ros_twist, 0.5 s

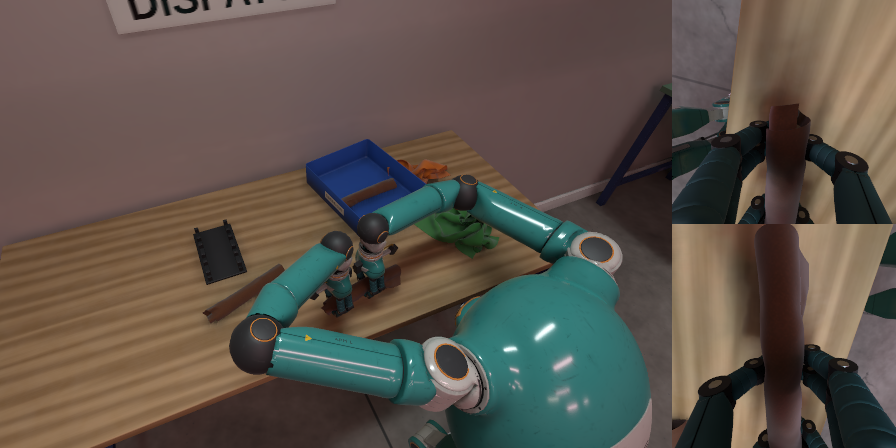R 403 131 57, 0 -1 -100, -100 -1 0, 11, tips 0 -18 146, 12 11 148, -12 10 147. L 402 233 56, -1 -1 -100, 100 2 -1, 8, tips 0 16 146, 12 -8 146, -12 -10 147. Base. Camera -77 571 977, 57 -40 -72, -56 -83 1

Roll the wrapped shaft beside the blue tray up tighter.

right_twist: {linear: {x: 0.000, y: 0.000, z: 0.000}, angular: {x: 0.00, y: 0.00, z: 0.00}}
right_gripper: {position: 0.000}
right_thumb: {thumb_x: 0.000, thumb_y: 0.000, thumb_z: 0.000}
right_index: {index_x: 0.000, index_y: 0.000, index_z: 0.000}
right_middle: {middle_x: 0.000, middle_y: 0.000, middle_z: 0.000}
left_twist: {linear: {x: 0.000, y: 0.000, z: 0.000}, angular: {x: 0.00, y: 0.00, z: 0.00}}
left_gripper: {position: 0.005}
left_thumb: {thumb_x: 0.000, thumb_y: 0.000, thumb_z: 0.000}
left_index: {index_x: 0.000, index_y: 0.000, index_z: 0.000}
left_middle: {middle_x: 0.000, middle_y: 0.000, middle_z: 0.000}
cmd_vel: {linear: {x: 0.000, y: -0.003}, angular: {z: 0.000}}
